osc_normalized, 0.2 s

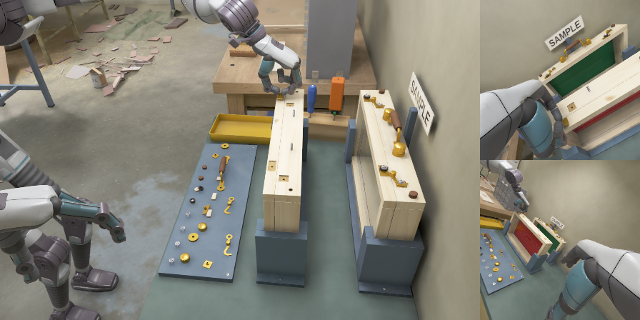R 620 -516 346, 25 15 -96, 84 46 29, 119, tips 21 -14 152, 30 130 154, 6 130 155. L 892 142 257, 0 0 -100, -100 -1 0, 0, tips 24 -44 133, 28 -66 136, 8 -54 83. Base. Camera 952 -829 783, -16 77 -62, 99 15 -6

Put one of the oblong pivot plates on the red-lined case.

[0.000, 0.000, 0.000, 0.000, 0.000, 0.000, -1.00, 0.000, 0.000, 0.000, 0.000, 0.000, 0.000, 0.000, 0.000, 0.000, 0.000, 0.000, 0.000, 0.000, 0.000, 0.000, 1.00, 0.000, 0.000, 0.000, 0.000, 0.000, 0.000, 0.000, 0.000, 0.000, 0.000, 0.000, 0.000]
